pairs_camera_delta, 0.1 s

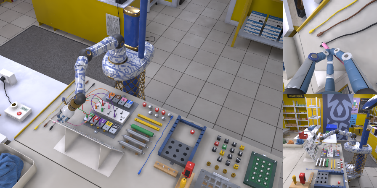R -552 175 1850, -65 57 50, 75 39 54, 0, tips 0 -5 148, 6 4 149, -6 5 148. Base. Camera 2382, 4 -69 -72

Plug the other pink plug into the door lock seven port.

position x=+0 y=+0 z=+0 rotation rx=+0.0 ry=-0.1 rz=+0.0 grip=+7 thumb thumb_x=+0 thumb_y=+15 thumb_z=-8 index index_x=-17 index_y=-11 index_z=-12 middle middle_x=+17 middle_y=-11 middle_z=-12 | base forward=+0 left=+0 turn_left=+0.0
